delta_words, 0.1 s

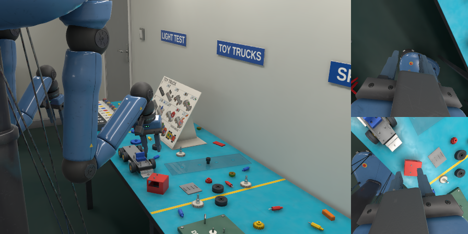R -78 507 1195, 14 97 20, 99 -13 -5, 36. L -510 505 1492, 7 97 24, 94 2 -34, 50. Base. Camera 668, 0 31 95, 100 -1 0

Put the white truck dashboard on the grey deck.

R left 1 away 5 tipaway 0 L left 1 down 2 away 4 tipaway 0 B523532460
